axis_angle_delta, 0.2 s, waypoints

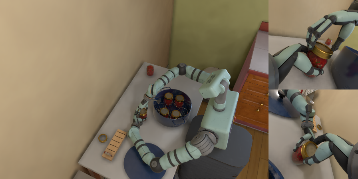R 539 46 933, 0 0 -100, 53 85 0, 58, tips 12 6 105, 18 76 106, 3 77 105. L 540 46 882, -39 -86 -33, -91 42 0, 60, tips 13 -6 104, 17 -78 106, 3 -78 105. Base. Camera 105 937 2345, 32 -57 -76, -90 -44 -4

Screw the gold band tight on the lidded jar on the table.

right position: 0.0 0.1 0.0; rotation: 0.01 0.02 -1.00 27.0; gripper: 4.4; thumb: 0.2 2.0 -0.2; index: -0.1 -1.5 0.0; middle: 0.0 -0.5 0.0
left position: 0.0 0.1 0.0; rotation: -0.11 -0.01 0.99 0.1; gripper: 4.5; thumb: 0.1 -2.5 -0.3; index: 0.0 1.4 0.1; middle: 0.0 1.0 -0.1
base: 0.0 0.0 0.0
